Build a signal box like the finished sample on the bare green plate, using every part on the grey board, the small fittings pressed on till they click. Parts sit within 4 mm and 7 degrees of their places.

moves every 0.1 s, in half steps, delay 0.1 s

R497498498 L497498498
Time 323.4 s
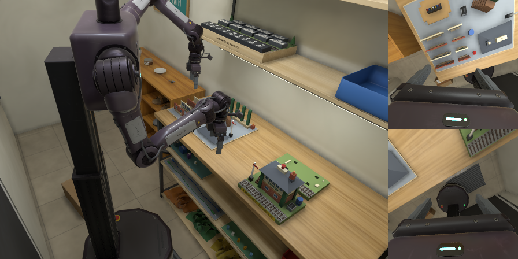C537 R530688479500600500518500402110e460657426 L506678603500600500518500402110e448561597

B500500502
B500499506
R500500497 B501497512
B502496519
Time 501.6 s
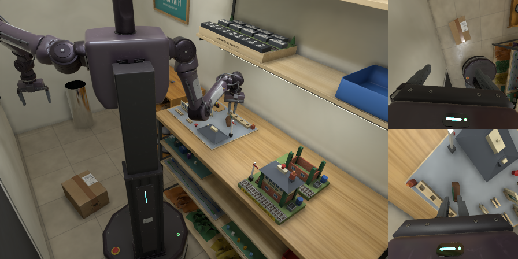C537 R564714584500600500400500500019e513673520 L299696559500600500595500530110e313578502

R500524497
R503524497
R501520499
R500512500
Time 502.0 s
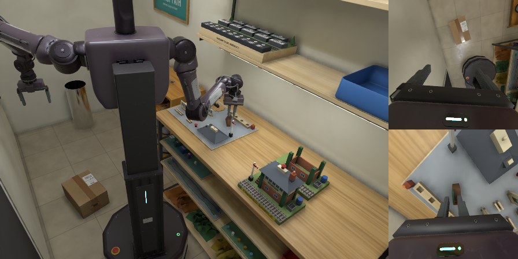C537 R564719584500600500400500500019e509674523 L299696559500600500595500530110e313578502

R501504499
hold
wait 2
R501500499500500500481
hold
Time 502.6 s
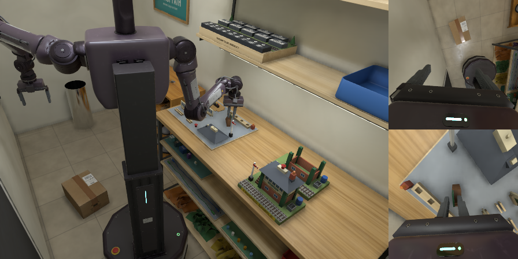C537 R564720584500600499400500500019e509674523 L299696559500600500595500530110e313578502

hold
hold
hold
hold
hold
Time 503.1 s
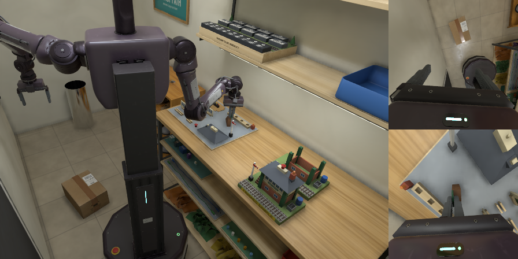C537 R564720584500600499400500500003e509674523 L299696559500600500595500530110e313578502

hold
R503492494501496499500
R506480486501490499500
R515476475501482499500
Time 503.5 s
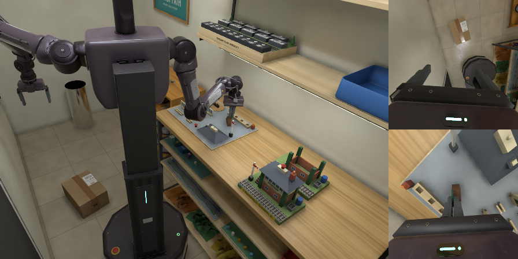C537 R565718583501600500400501496003e509674521 L299696560500600500595500530110e313578502

R529476463503472497500
R536482459502466496500
R543492458500464494500
R549496458500464494500
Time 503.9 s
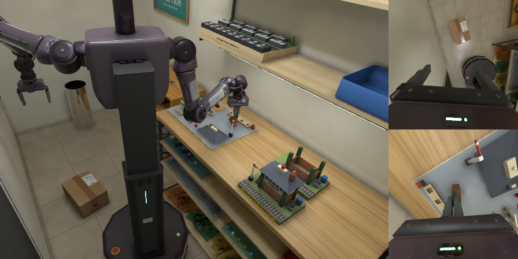C537 R572715574504600502404504472003e507674519 L299696559500600500595500530110e313578502

R553496460500464494500
R556496460500464494500
R561496460499466493500
R563496462497466494500
